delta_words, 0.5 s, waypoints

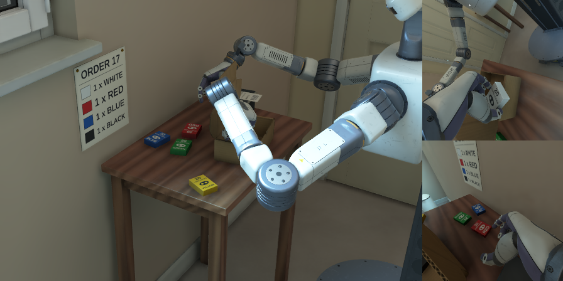R 23 832 1815, -1 80 -60, -100 0 2, 46, tips 15 5 124, 15 88 125, 6 44 74, -10 40 66, -22 39 59. L 91 816 1538, -23 90 37, -85 0 -53, 30, tips 15 -15 124, 15 -76 126, 6 -45 63, -10 -41 57, -22 -41 52. Base. Camera 927, 1 48 88, 100 -2 0

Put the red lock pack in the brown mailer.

R left 59 down 30 near 52 tipnear 1 cw 1 open 1t500500500i500500500m500500500r500500500l500500500 L right 28 down 7 away 117 tipaway 1 ccw 13 tipleft 1 close 15t501485498i501515498m500500501r500499499l500500500 B500500500
